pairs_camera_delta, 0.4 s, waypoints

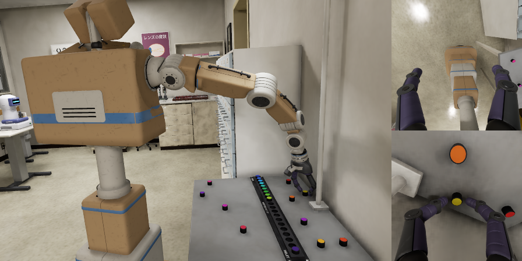R 441 242 1069, 27 91 32, -47 -17 86, 32, tips 0 -25 146, 0 24 146. L -266 -100 1371, 6 97 22, 96 1 -29, 126, tips 0 75 146, 0 -74 147. Base. Camera 523, -6 -97 -22

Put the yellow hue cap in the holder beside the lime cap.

R: position x=+0 y=+0 z=+0 rotation rx=+0.3 ry=-0.4 rz=+0.0 grip=-7 thumb thumb_x=+0 thumb_y=+4 thumb_z=+0 index index_x=+0 index_y=-4 index_z=+0 | L: position x=+0 y=+0 z=-1 rotation rx=+0.0 ry=+0.0 rz=-0.1 | base forward=+0 left=+0 turn_left=+0.1
